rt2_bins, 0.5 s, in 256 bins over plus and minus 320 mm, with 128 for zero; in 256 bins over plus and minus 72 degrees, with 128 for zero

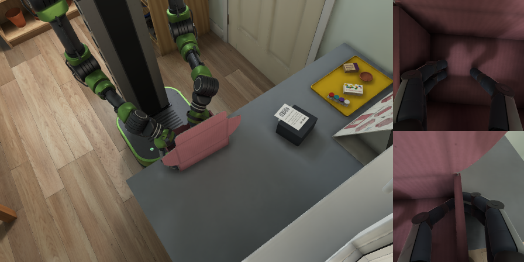R 556 -122 743, 75 -9 -66, -7 -100 6, 5, tips 0 -11 143, 12 11 145, -12 11 144. L 518 44 743, 34 1 -94, -7 -100 -3, 42, tips 0 31 146, 12 -29 146, -12 -29 147. Base. Camera 1076 -256 1845, -47 22 -86, 55 83 -9

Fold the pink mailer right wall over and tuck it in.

0 137 134 132 128 133 130 255 128 129 128 128 127 128 128 127 128 135 134 134 128 128 130 162 128 128 128 128 128 128 128 128 128 128 128 128
